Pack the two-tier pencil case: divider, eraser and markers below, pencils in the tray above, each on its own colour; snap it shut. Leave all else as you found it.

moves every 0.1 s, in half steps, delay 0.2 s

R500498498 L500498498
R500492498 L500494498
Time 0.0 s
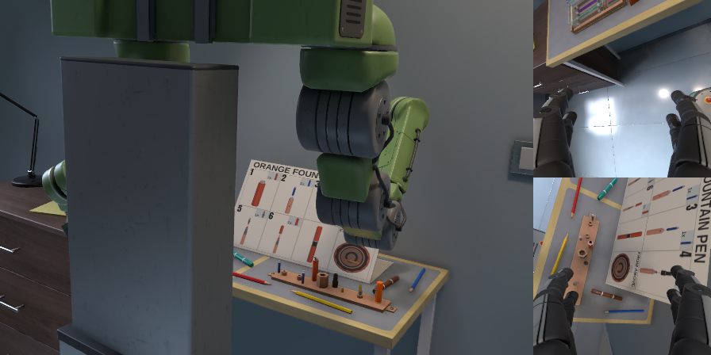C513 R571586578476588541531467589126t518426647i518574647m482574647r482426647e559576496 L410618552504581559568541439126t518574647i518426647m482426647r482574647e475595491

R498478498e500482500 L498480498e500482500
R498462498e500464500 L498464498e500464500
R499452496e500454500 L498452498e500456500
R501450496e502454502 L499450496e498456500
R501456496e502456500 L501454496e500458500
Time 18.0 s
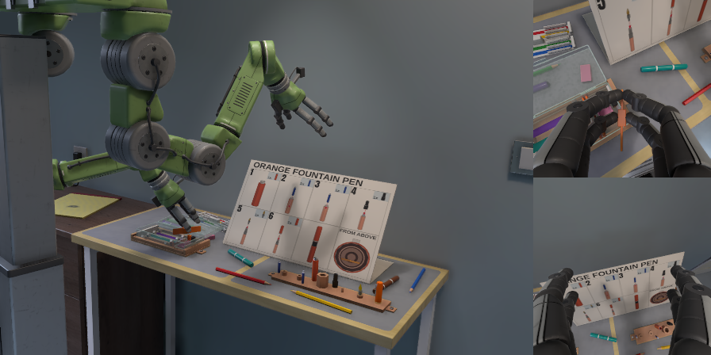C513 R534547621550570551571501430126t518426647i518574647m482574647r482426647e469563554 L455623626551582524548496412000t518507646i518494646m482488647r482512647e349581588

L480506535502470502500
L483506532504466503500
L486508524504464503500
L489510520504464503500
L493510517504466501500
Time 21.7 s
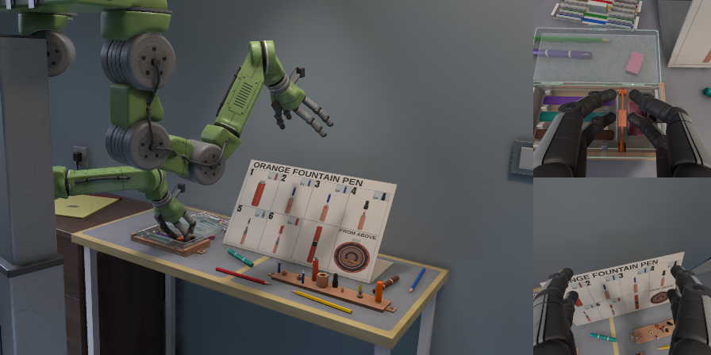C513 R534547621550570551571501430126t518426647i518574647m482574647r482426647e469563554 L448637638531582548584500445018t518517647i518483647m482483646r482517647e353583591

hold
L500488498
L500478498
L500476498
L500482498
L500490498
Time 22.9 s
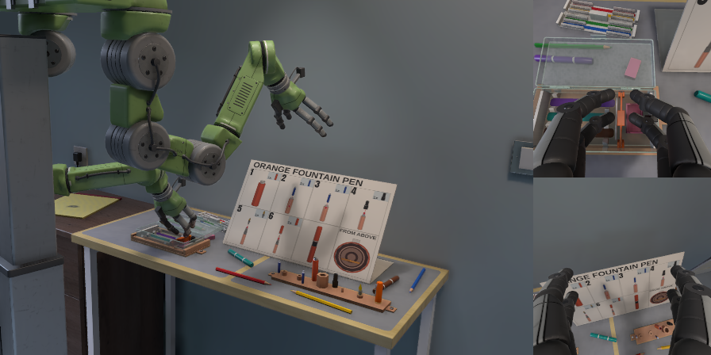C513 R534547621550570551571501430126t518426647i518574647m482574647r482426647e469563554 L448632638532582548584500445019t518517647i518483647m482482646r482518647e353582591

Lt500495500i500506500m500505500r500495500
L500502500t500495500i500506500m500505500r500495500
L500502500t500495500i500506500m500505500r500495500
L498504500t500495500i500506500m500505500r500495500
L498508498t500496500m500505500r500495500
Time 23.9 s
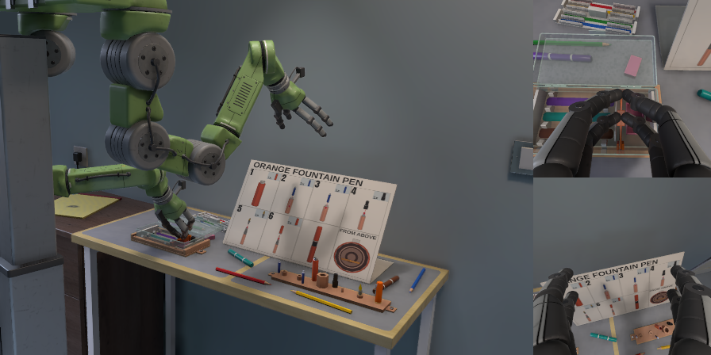C513 R534547620550570551571501430126t518426647i518574647m482574647r482426647e469563554 L449634638532582548584500445000t518507647i518494647m482491647r482507647e354582591

Lr500496498
L498500500t500499499i500502498m500502499r500499499
L498496500t500506499i500494499m500497500r500505500
L498492498t500510500i500489500m500493501r500509501
L498488498m500492501r500509501
L498484500
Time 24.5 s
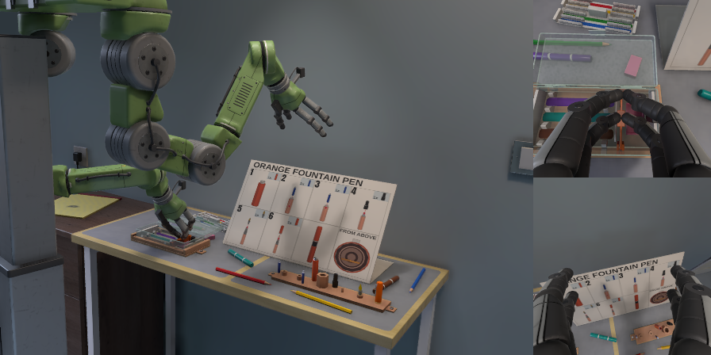C513 R534547621550570551571501430126t518426647i518574647m482574647r482426647e469563554 L449634638531582548584500445002t518510646i518492646m482490646r482509646e354582591

L498482500i500498500
L498488498
hold
hold
hold
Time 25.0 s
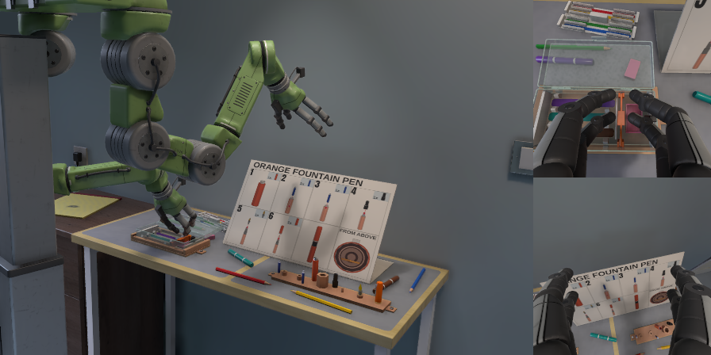C513 R534547621550570551571501430126t518426647i518574647m482574647r482426647e469563554 L448631638532582548584500445017t518517647i518484647m482483647r482516647e353582591

R492508499498498502500t500505500i500495500m500495500r500505500 L500476502498504502500t500505500i500495500m500495500r500505500
R484518499495498505500t500511500i500489500m500489500r500511500 L501456508497510504500t500510500i500489500m500490500r500511500
R480526501495498507500t500511500i500489500m500489500r500511500 L505462517497520506500t500510500m500490500
R478530500495496507500t500509500i500489500m500489500r500511500 L510480526494530509500
R475534502492494509500t500506500i500489500m500489500r500511500 L511492530494536511500
R471542503490494511500t500505500i500489500m500489500r500511500 L509500530494536511500
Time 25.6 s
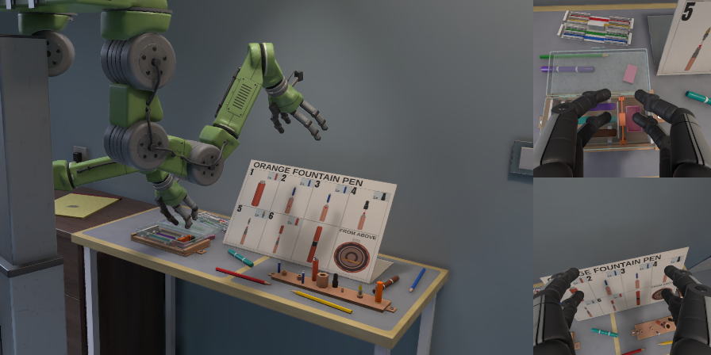C513 R531552621546574549572501431108t518438647i518562647m482562647r482438647e467564553 L449624641534584543577501436036t518527647i518474647m482474647r482526647e357581590

R469546503492496509500t500505500i500489500m500489500r500511500 L507502530494536509500
R467546503495496507500t500507500i500489500m500489500r500511500 L505500531494536509500
R467548503495496507500t500508500i500489500m500489500r500511500 L501498531494536511500
R467548503495496507500t500509500i500489500m500489500r500511500 L499496530494536513500
R467550503t500509500i500488500m500488500r500512500 L497492532492534513500
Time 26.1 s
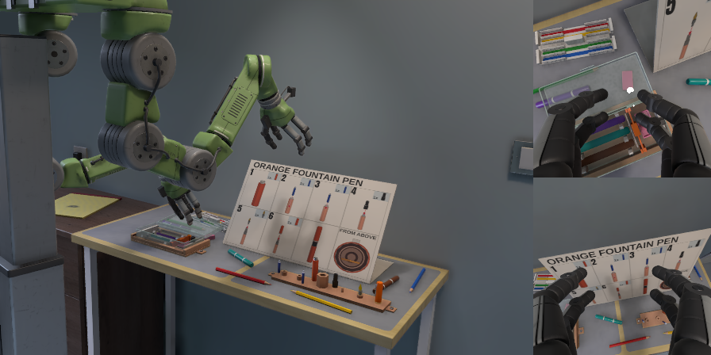C513 R523564622538580546575502434081t518448647i518545647m482545647r482455647e462567550 L452625649537589525551503414039t518528647i518473647m482472647r482527647e366582592

R469552503499498504500t500509500i500488500m500488500r500512500 L495492532492534513500
R469550503t500508500i500489500m500489500r500511500 L491490531493534515500
R467550501t500511500i500494500m500494500r500506500e475528482 L491490531491534515500
R467550501500500502500t500512499i500496499m500496499r500504499e475526482 L489490533491532515500
R467550503t500502499i500497499m500497499r500503499e479522478 L487492532491532515500
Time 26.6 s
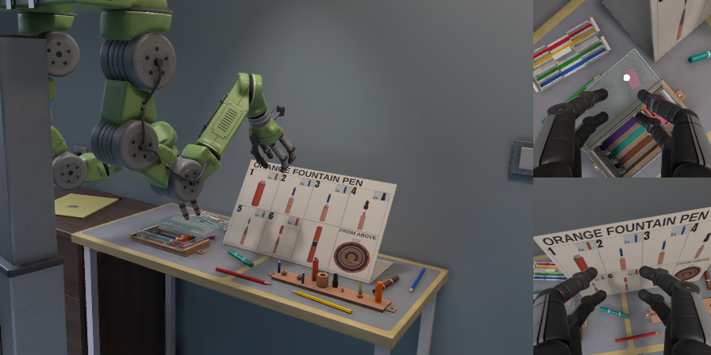C513 R515578623534582545576504435050t518462647i518528647m482528647r482472647e455573545 L450623657531595507520501402039t518528647i518473647m482472647r482527647e378580602

R467550503500498502500t500504499i500490498m500490498r500510498e479518478 L487494532490532514500
R467552503t500502500i500499500m500499500r500501500e479518478 L485498532487532516500
R467550503498498502500t500504501e481514479 L484500534489532516500
R467548503t500500501i500502500m500502500r500498500e485512483 L482504536489532516500
R465546502496498501500t500505499i500493498m500493498r500507498e486512486 L480506535487530516500
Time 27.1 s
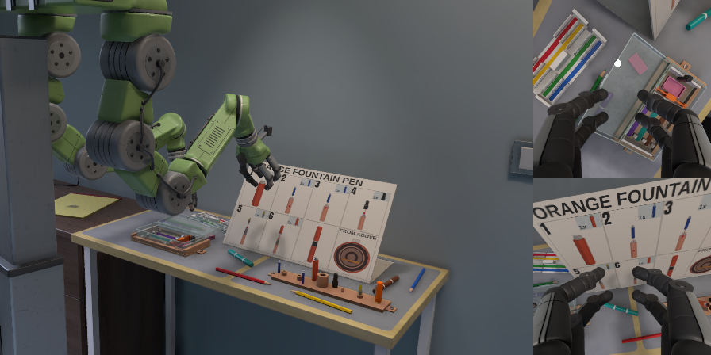C513 R505593624532584544577504436036t518472646i518523646m482523646r482477646e449578539 L446622667515598489487490401039t518528647i518473647m482472647r482527647e388575616

R465544502494498501500t500503499i500502500m500502500r500498500 L478508535487530518500
R465542502493500503500t500502500 L478512535487530518500
R465540502493500503500 L478514537485530518500
R471534501494498501500i500502501m500502501r500498501 L478514537483528517500
R478526500494498501500 L478514535483528517500
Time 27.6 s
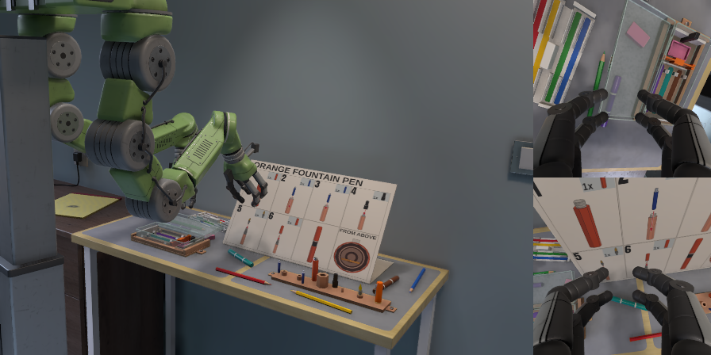C513 R497604625531586541577502436034t518475646i518524646m482524646r482476646e446581536 L440625675496597475465475410039t518528647i518473647m482472647r482527647e397568631

R480520499496500501500 L481512529486524514500
R484516499496500501500 L484508524490518511500
R490510498 L490502513495510505500
hold
R499498496
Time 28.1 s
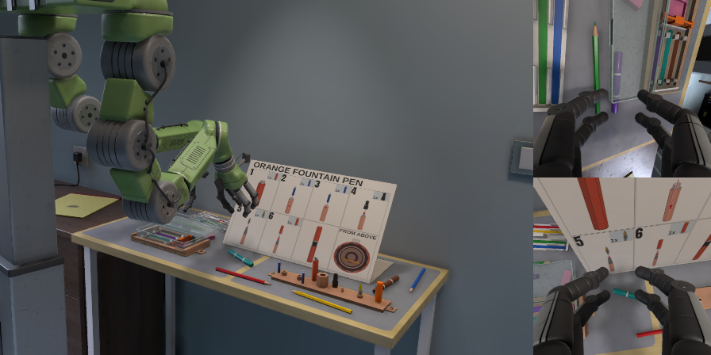C513 R492611626530588536578500437035t518475647i518526647m482526647r482474647e445581535 L435628684478591464451458424039t518528647i518473647m482472647r482527647e405560643

hold
hold
hold
hold
L501498496
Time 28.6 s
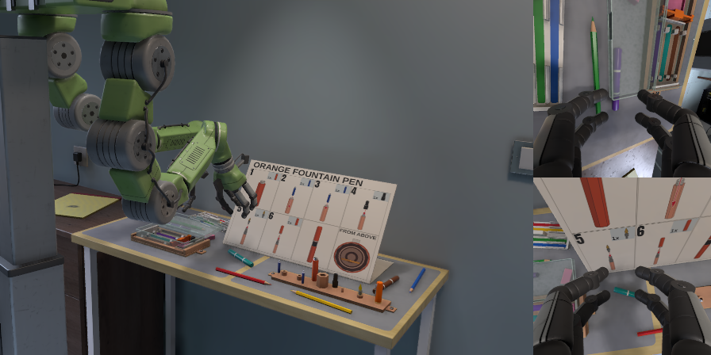C513 R491611625530588536578500437035t518475647i518526647m482526647r482474647e445581535 L435628684477591464451458424039t518528647i518473647m482472647r482527647e405561643

R500498498
hold
hold
hold
L498516498
L497534495
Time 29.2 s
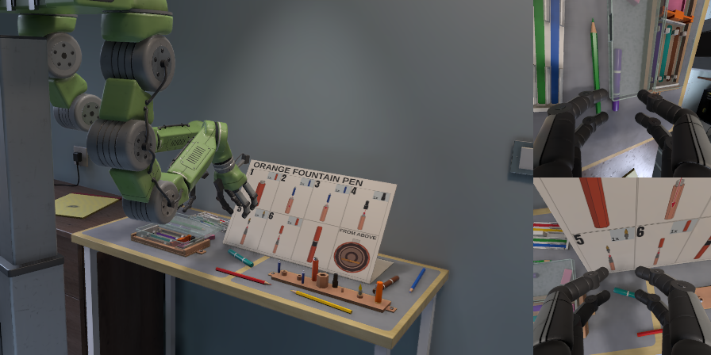C513 R492611625530588536578500437035t518475647i518526647m482526647r482474647e445581535 L435628683477591464451458424039t518528647i518473647m482472647r482527647e405561643

L494538489
L490530484
L485514477
L482498473503500496500
L484482475506498491500
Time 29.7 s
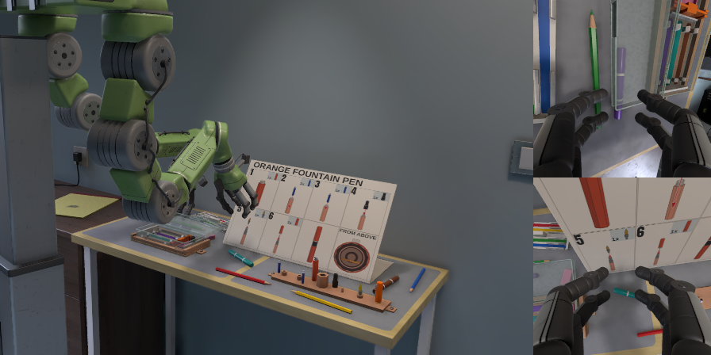C513 R492611625530588536578500437035t518475647i518526647m482526647r482474647e445581535 L434636681477591464451458424039t518528647i518473647m482472647r482527647e403565641

L488476484508496487500
L495482491506498491500
L499492496
hold
hold
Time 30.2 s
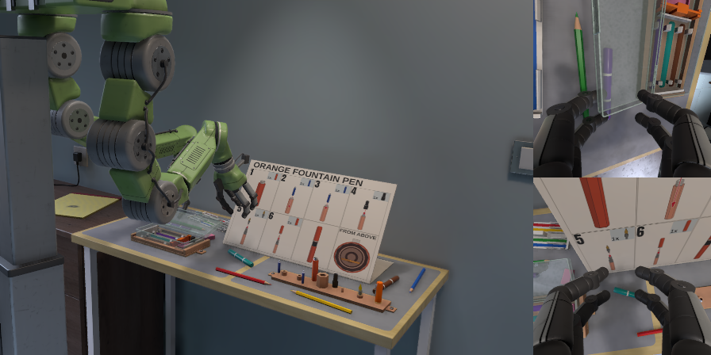C513 R491611625530588536578500437035t518475647i518526647m482526647r482474647e445581535 L431633677485594469449465421040t518528647i518472647m482472647r482527647e397569634

R500500498 L497488495503498492500
L493476491507496485500
L490474488507496485500
L492478489504498488500
L490474486507498485500
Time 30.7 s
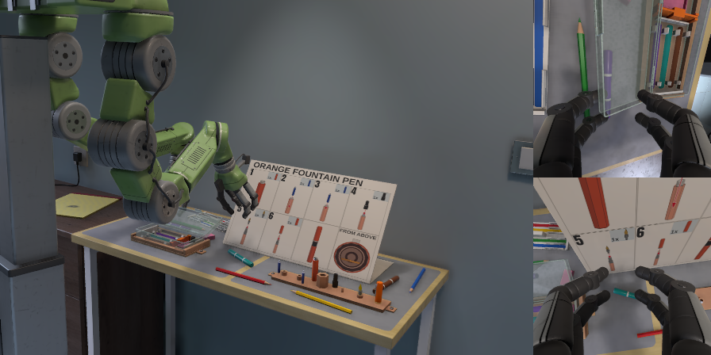C513 R492611625530588536578500437035t518475647i518526647m482526647r482474647e445581535 L431630677492595471448471419040t518528647i518472647m482472647r482527647e393570629

L487468482510498479500
L482466475510498477500
L480468472510498479500
L484476477509498485500
L487484480508500491500
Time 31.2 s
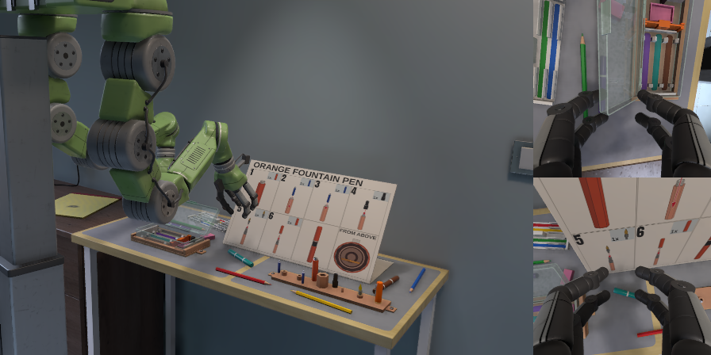C513 R492611625530588536578500437035t518475647i518526647m482526647r482474647e445581535 L428622672509597479446487417040t518528647i518472647m482472647r482527647e384574618

L485488477509500493500
L481490470511500492500
L476498462516500488500
R496500499 L473508457518500487500
R484506514500500502500 L474516459518500489500
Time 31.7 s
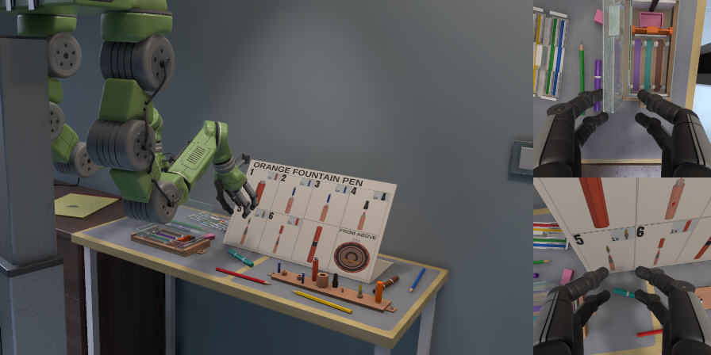C513 R492611626530588536578500437035t518475647i518526647m482526647r482474647e445581535 L424618666518598489446501416040t518528647i518472647m482472647r482527647e376578605

R468514533499498504500 L477520466516500490500
R450524555497498504500 L484518477511500492500
R438532567493500505500 L490516486509500493500
R431536574489502504500 L490518486509500493500
R431538574487502504500 L488520484509500493500
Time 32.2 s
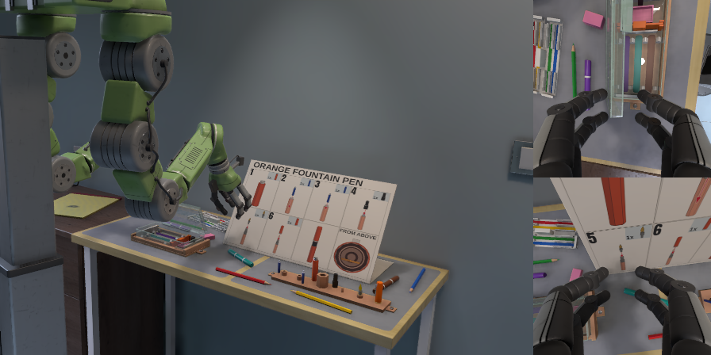C513 R484615634527590535578500438035t518475647i518526647m482526647r482474647e446580543 L419622658528596504447518417039t518528647i518472647m482472647r482527647e367582588

R438544571487500504500 L492512489507500495500
R451546565485500504500
R467540551488500502500
R482528536494500501500
R493514517498500502500
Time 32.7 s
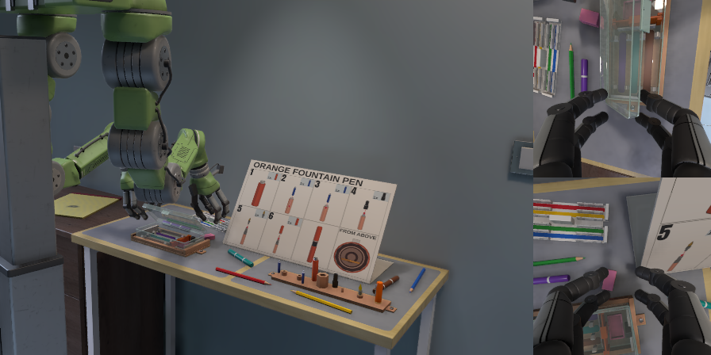C513 R468627653525594522577494437035t518475647i518526647m482526647r482474647e445575564 L417626656531594509448525418039t518528647i518472647m482472647r482527647e365583582

R498502502
Lt500499500
hold
hold
hold
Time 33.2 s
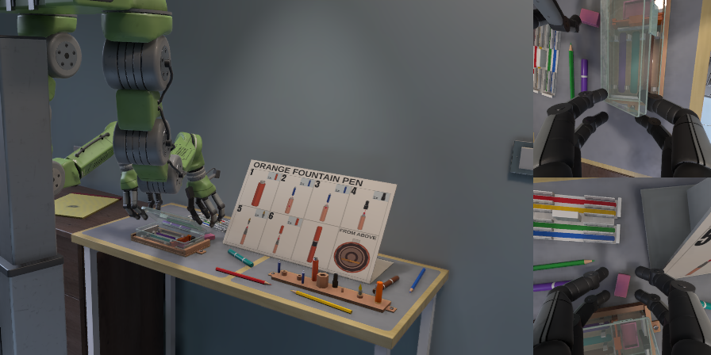C513 R466630656525595520577493437035t518475647i518526647m482526647r482474647e444573567 L417626656531595509448525418039t518528647i518472647m482472647r482527647e365583582

R502516498
R505532497
R503538494
R501534496
R501530496
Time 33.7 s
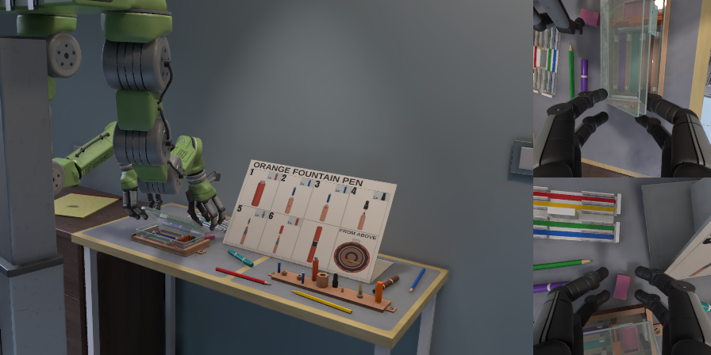C513 R467635656525595519577493437035t518475647i518526647m482526647r482474647e445574567 L417626656531595509448525418039t518527647i518472647m482472647r482527647e365583583

R500526498
R498514498
hold
R501504496500498500500
Rr500498501
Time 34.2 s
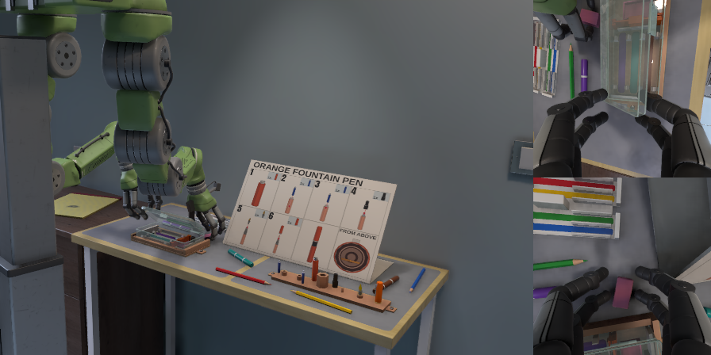C513 R466641656525595520577493437035t518475647i518526647m482526647r482476646e445575567 L417626656531595509448525418039t518527647i518472647m482472647r482527647e365583583

hold
Rt500503500i500497500m500497500r500501501
Rt500505500i500495500m500495500r500504501
Rt500505500i500495500m500495500
Rt500505500i500495500m500495500r500505500
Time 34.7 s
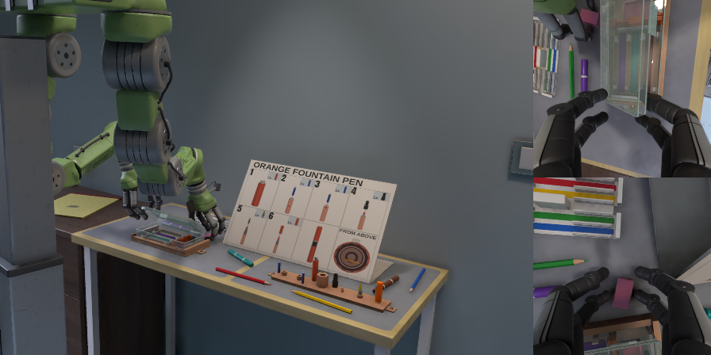C513 R466641656524595520578494438030t518477647i518523647m482523647r482477646e445575567 L417626656531595509448525418039t518527647i518472647m482472647r482527647e365583583

Rt500505500i500495500m500495500r500505500
Rt500505500i500495500m500495500r500505500
Rt500505500i500495500m500498500r500502500
Rt500505500i500495500m500500499r500500499
Rt500505500i500495500r500500499
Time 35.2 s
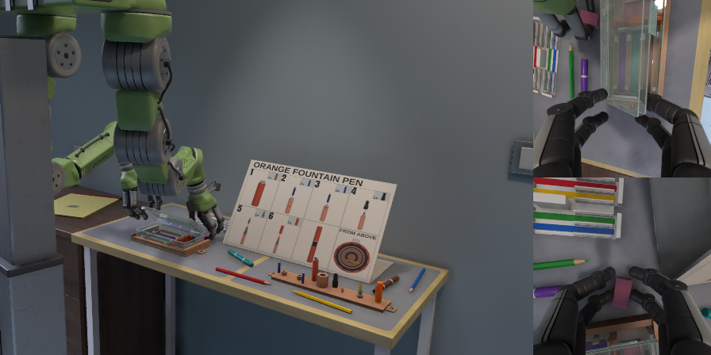C513 R466641656524595520578494438014t518486647i518516647m482518647r482479647e445575567 L417626656531595509448525418039t518527647i518472647m482472647r482527647e365583583

Rt500505500i500495500r500500501
Rt500505500i500494500r500499501
Rt500505500i500494500
Rt500504500i500494500m500501500
Rt500503498i500495497m500495498r500506498
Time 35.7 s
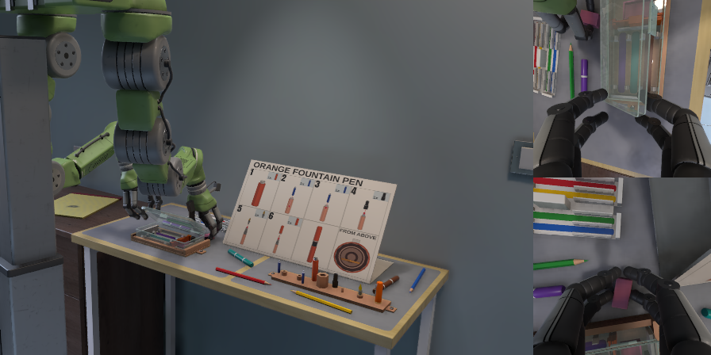C513 R466641656524595520578494438000t518493647i518508647m482519646r482479646e445575567 L417626656531595509448525418039t518527647i518472647m482472647r482527647e365583583

Rt500505497i500493496m500492498r500508498
Rt500504498i500494497m500494499r500507499
Ri500495498
Rm500495499
Rr500505499
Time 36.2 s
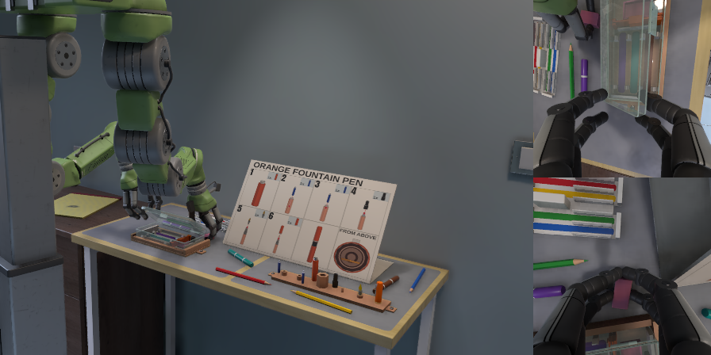C513 R466641656524595520578494438000t518494646i518507646m482518646r482480646e445575567 L417626656531595509448525418039t518527647i518472647m482472647r482527647e365583583

Rt500503499
Ri500495498
hold
hold
hold
Rt500502498i500496498
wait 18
Rt500502499
hold
hold
hold
hold
hold
hold
hold
hold
hold
hold
R501482494
R501460494
R503442496
R508440487500498500500
R523446471500496500500
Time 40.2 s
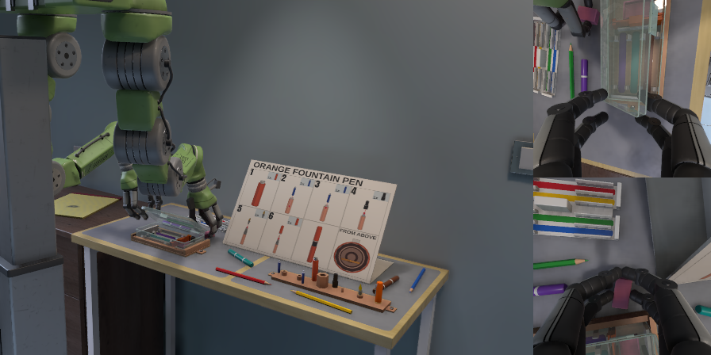C513 R467636656524595520578493438000t518494646i518506646m482518646r482480646e445574566 L417626656531595509448525418039t518527647i518472647m482472647r482527647e365583583

R538458454500492500500
R553476436498488500500
R557492424498486500500
R548504417500484500500i500497499
R530510414500484500500
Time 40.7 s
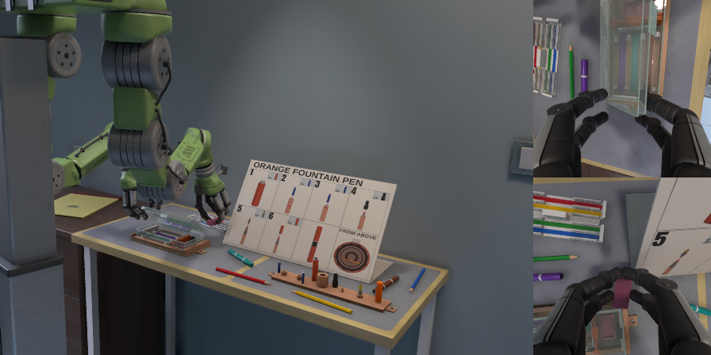C513 R476625645523595522582493444000t518494646i518506646m482518646r482480646e447577554 L417626656531594509448525418039t518527647i518472647m482472647r482527647e365583583

R502516413498484500500
R481520418498484500500
R472528426500484500500
R472534439500486500500 L500498498
R482540461 L507488505495500505500
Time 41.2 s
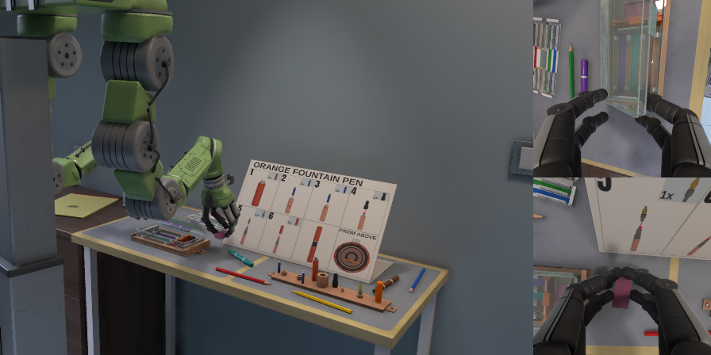C513 R479629623519595525590493457000t518494646i518507646m482518646r482480646e443582533 L417626656531595509448525418039t518527647i518472647m482472647r482527647e365583583

R492540485 L512478514490500509500
R498534498500500500500 L512478516490500509500
R500526500 L510484516491500507500
R500518500 L515482523487500508500
R498514498 L519478530482500511500
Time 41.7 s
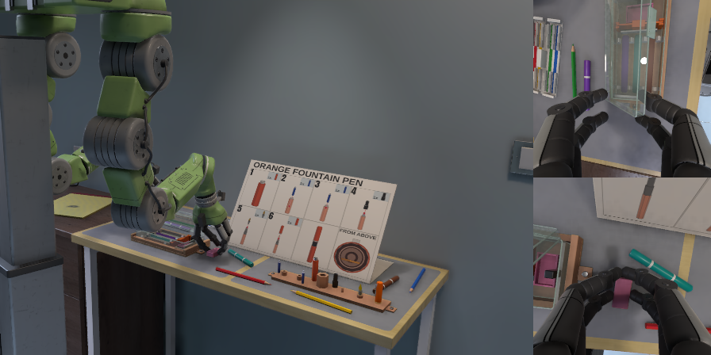C513 R476639616518595526592493461000t518494646i518507646m482518646r482480646e441583526 L419622658526596503447517417039t518527647i518472647m482472647r482527647e369582591

L524482536482500513500
L526492539482500513500
L524504536484500512500
L521512532486500512500
L515514521490500511500
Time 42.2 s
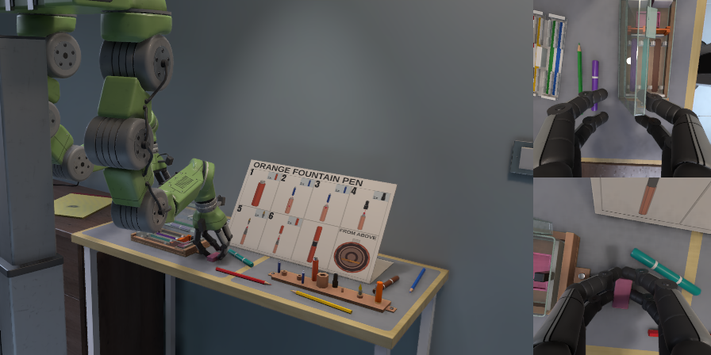C513 R476641616518595526592493461000t518494646i518507646m482518646r482481646e441583526 L425619667516598487446498416039t518527647i518472647m482472647r482527647e380575611

L512512514492500509500
L514520516494502513500
L516530523490502521500
Rt500503499 L516536523490502525500
Ri500496498 L515534517490504523500
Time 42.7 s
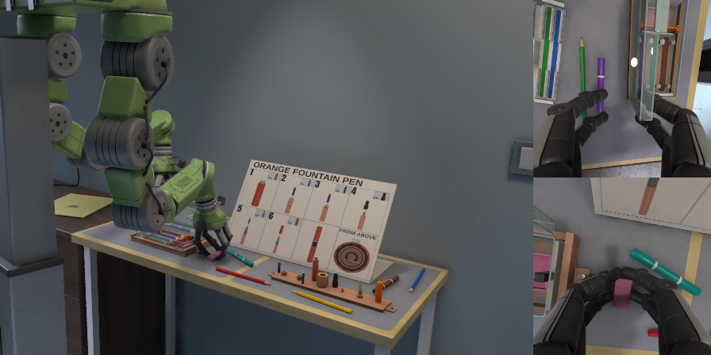C513 R476641616518595526592493461000t518494646i518507646m482518647r482481646e441583526 L429625674502597476447481418039t518527647i518472647m482472647r482527647e388571624

L511526510493502515500
L505518505496502512500
L502518502496502512500
L504520501494502513500
L504514501
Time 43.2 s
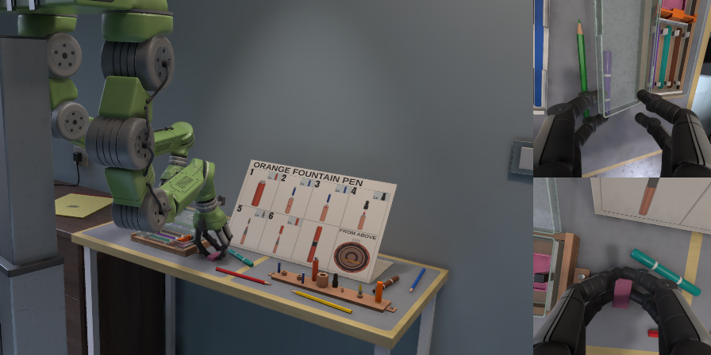C513 R476641616518595526592493461000t518494646i518507646m482518647r482481646e441583526 L431632677487594469449467421039t518527647i518472647m482472647r482527647e397568633

Rt500502499 L500504500499502504500
hold
hold
hold
L500498498
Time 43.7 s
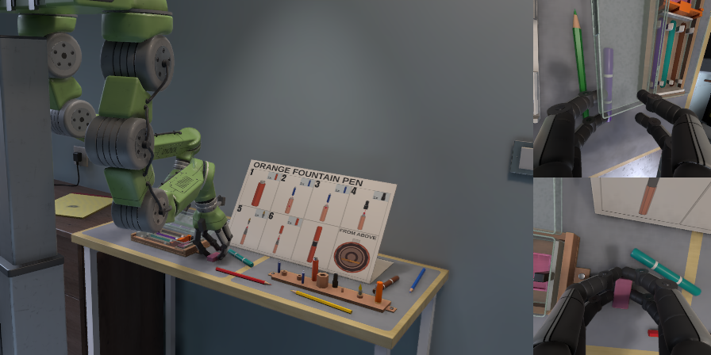C513 R476641616518595526592493461000t518494646i518507646m482518647r482481646e441583526 L432634678481592467450462422039t518527647i518472647m482472647r482527647e399567636

hold
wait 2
Rt500500499i500499499m500496498r500504499 L500504500498500502500
Rt500491501i500509501m500501500r500499500 L503510505495500505500
Rt500481501i500519501m500507500r500494501 L507510509
Rt500480501i500521501m500509500r500492501 L510506512499502504500
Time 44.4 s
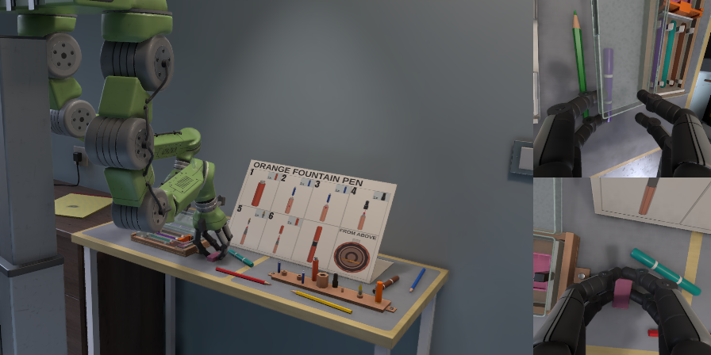C513 R476641616518595526592493461000t518493646i518507646m482518646r482481646e441583526 L432635678480592466450460423039t518527647i518472647m482472647r482527647e401566638

Ri500514500m500508500r500491501 L510502514
Rt500495500r500491501 L510494516
Rt500499500m500502500r500491501 L506484513
Rr500492501 L502474511
R497502495507502497500t500501500i500499500r500493501 L494466509503500496500
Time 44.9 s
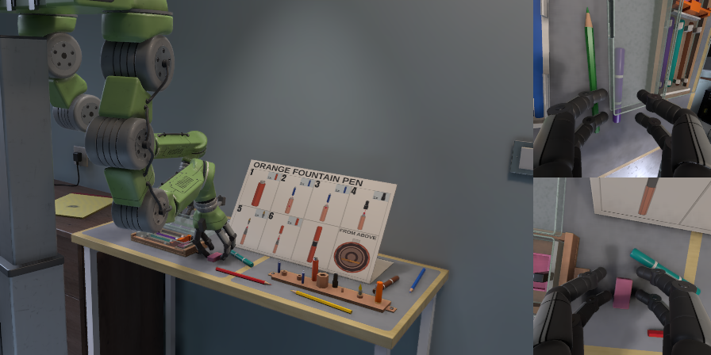C513 R476641616518595526592493461040t518472647i518528647m482528647r482475646e441583526 L434636682477591465451458424039t518527647i518472647m482472647r482527647e405562643

R495500493511506496500i500499500 L485466508507500495500
R496500489515508494500r500494502 L474478508511500492500
R496500489517508493500 L470492507516502488500
R496502489517508493500r500496502 L470500507518502487500
R496502489517508493500 L473504506520502487500
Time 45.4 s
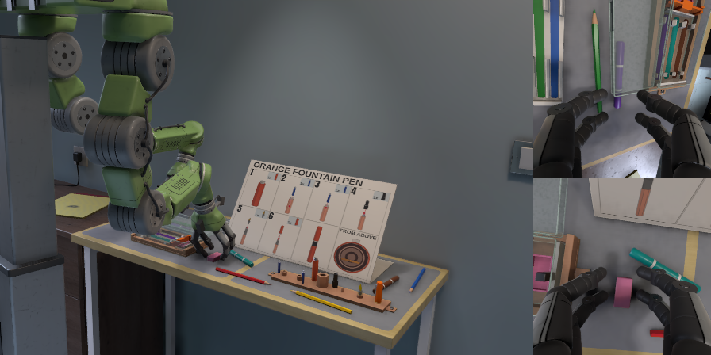C513 R475640615522592533590494457039t518472647i518528647m482528647r482471646e439584519 L431629685482594471448466421039t518527647i518472647m482472647r482527647e399565638

R496502489517508495500r500497501 L477506504518502489500
R496502489517508495500 L481506503518502489500
R496502489517508495500r500498501 L484508499518502487500
R495502491517506495500 L487510496518502489500
R495502491515506494500 L489508494518502491500
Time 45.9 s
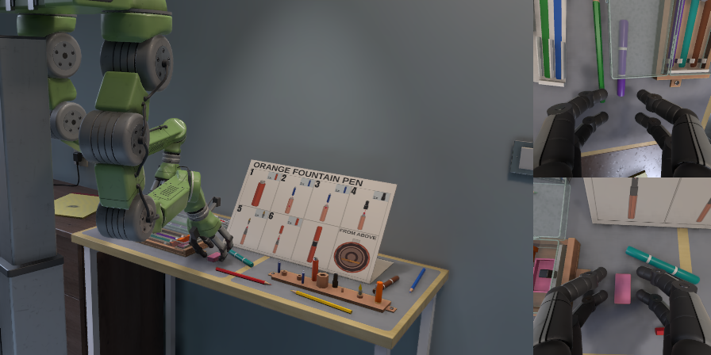C513 R475640613529584546586498449039t518472647i518527647m482528647r482471647e437583510 L425631687495599490444489418039t518527647i518472647m482472647r482527647e389574627

R497502493511504496500r500499501 L493506495513502492500
R497502495r500499500 L496504497507502495500
L500500500502500498500
L500500500
R500500498r500500501
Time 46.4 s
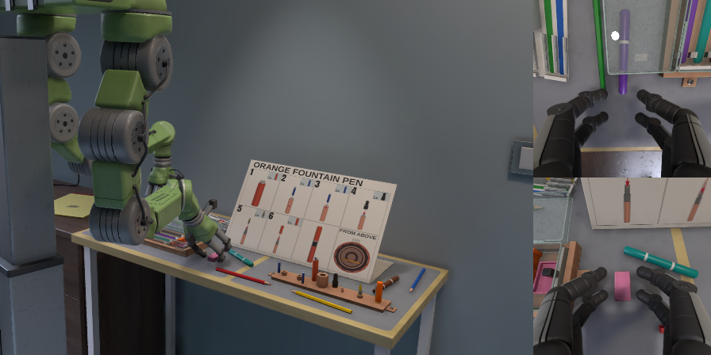C513 R474640612533579552585500447039t518472647i518527647m482528647r482471647e437583505 L423633687500600500442500418039t518527647i518472647m482472647r482527647e385578621

Rr500501500
hold
Rt500505500i500495500m500495500r500506499
hold
Rt500506500i500495500m500495500r500506500
Rt500505500i500495500m500495500r500505500
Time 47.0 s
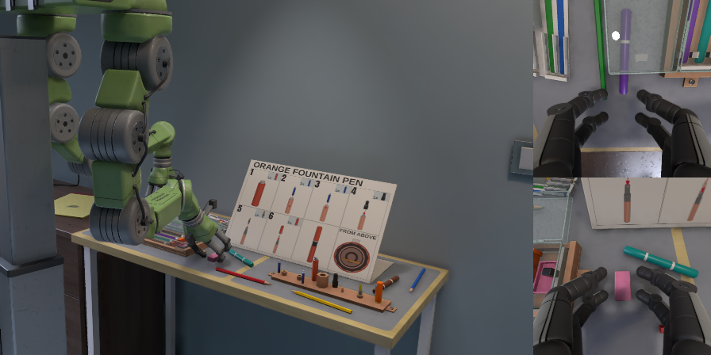C513 R474640612533579552585500447034t518475647i518525647m482526647r482473647e437583505 L424633687500600500443500418039t518527647i518472647m482472647r482527647e385578621

Rt500505500i500495500m500495500r500505500
Rt500505500i500495500m500495500r500505500
Rt500505500i500495500m500495500r500505500
Rt500505500i500495500m500495500r500505500
Rt500505500i500495500m500500499r500501500
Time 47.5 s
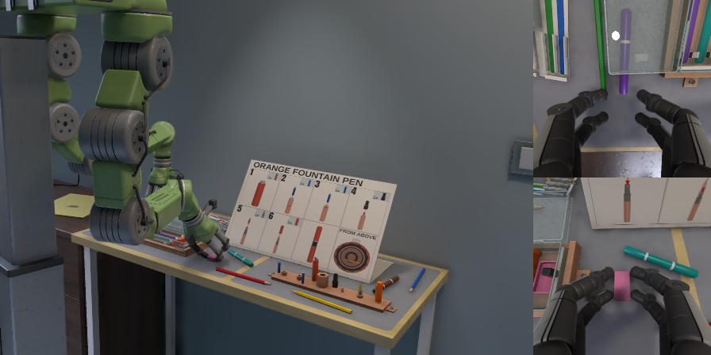C513 R474640612533579552585500447018t518483647i518518647m482519647r482480647e437583505 L424633687500600500443500418039t518527647i518472647m482472647r482527647e385578621

Rt500505500i500495500m500500499
Rt500505500i500495500
Rt500505500i500495500
Rt500505500i500495500m500500501
Ri500494500m500500501
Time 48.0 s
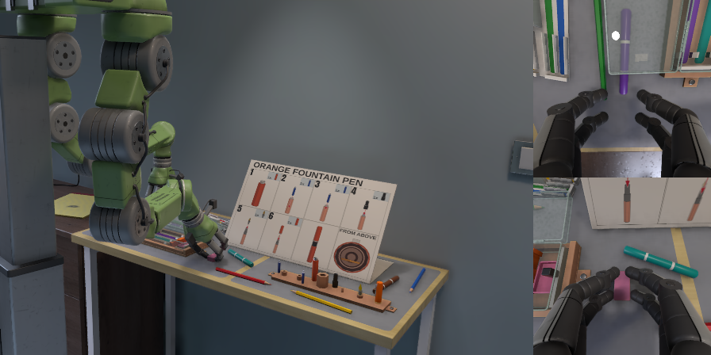C513 R474640612533579552585500447003t518492647i518511647m482519646r482480647e437583505 L424633687500600500443500418039t518527647i518472647m482472647r482527647e385578621

Rt500502498i500496498m500496498r500506498
Rt500507496i500489494m500488495r500513495
R500490500t500503498i500496497m500495498r500506498
R498470500
R495452505495500503500
